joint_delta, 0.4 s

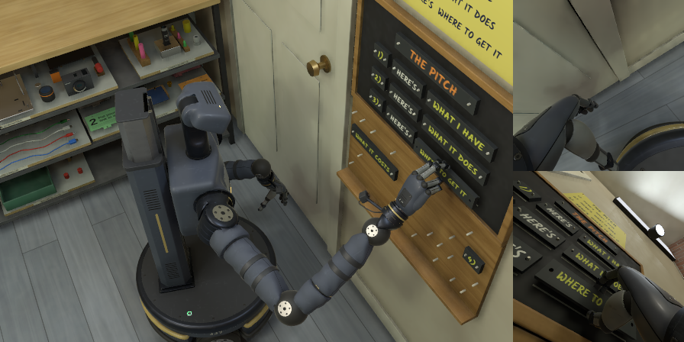R joints 67 62 -31 91 0 -3 76, 648 -382 1021, 96 27 1, -1 -1 100, 38, tips 15 19 124, 24 72 125, 6 72 125, -10 43 56, -22 42 51. L joints -17 16 -21 132 -5 -100 47, 293 169 332, -32 -13 -94, -86 -36 35, 96, tips 15 12 123, 21 -106 124, 4 -106 125, -13 -107 122, -28 -104 102. Torso joints 272. Base. Camera 72 -1356 2207, 7 67 -73, 98 -17 -6

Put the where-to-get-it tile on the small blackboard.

R517481486478496505492485t502528492i498485496m499485495r500500500l500500500 B500500500
